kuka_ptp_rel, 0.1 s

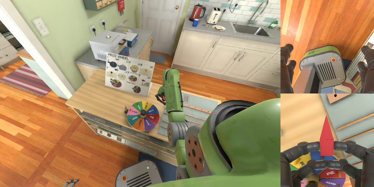R joints 20 -21 81 46 131 135 -98, 463 -314 956, 0 0 -100, -88 -47 0, 16, tips 19 -16 130, 18 16 131, -18 6 127, -18 -6 126. L joints 69 -14 -9 104 151 96 -116, 163 428 688, 0 0 -100, 95 -30 0, 126, tips 18 74 147, 18 -74 147, -18 -74 147, -18 74 147. Torso joints 773. Base. Head -20 52. Camera 102 9 1616, 58 -23 -79, -34 -94 2

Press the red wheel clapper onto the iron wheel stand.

R: PTP_REL {A1 -3.29, A2 0.58, A3 -1.72, A4 2.00, A5 -0.77, A6 1.16, A7 9.02}
R: GRIP(1.5)
